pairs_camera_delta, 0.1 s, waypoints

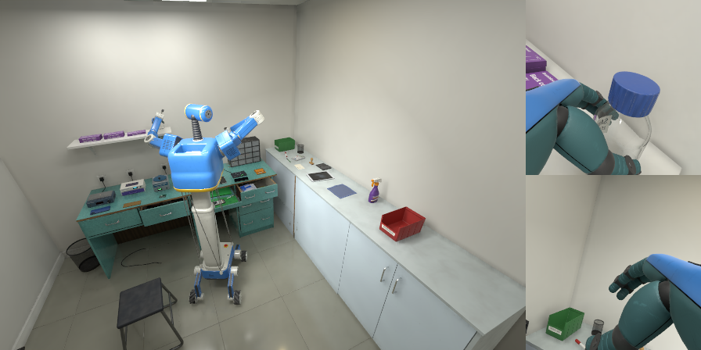R -194 -433 2223, 20 18 96, 68 -73 0, 65, tips 15 7 124, 21 87 126, 4 86 126. L -1070 -543 2371, 8 12 99, 100 0 -8, 61, tips 15 -9 124, 20 -84 125, 4 -85 125. Base. Camera 2043, -4 -88 -47

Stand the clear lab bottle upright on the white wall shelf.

R: position x=+0 y=+0 z=-1 rotation rx=+0.0 ry=+0.0 rz=+0.1 grip=+1 thumb thumb_x=+0 thumb_y=+0 thumb_z=+0 index index_x=+0 index_y=+0 index_z=+0 middle middle_x=+0 middle_y=+1 middle_z=+0 | L: position x=-2 y=+3 z=+1 grip=-15 thumb thumb_x=+3 thumb_y=-45 thumb_z=-12 index index_x=+0 index_y=+29 index_z=-6 middle middle_x=+0 middle_y=+17 middle_z=-3 | base forward=+0 left=+0 turn_left=+0.0
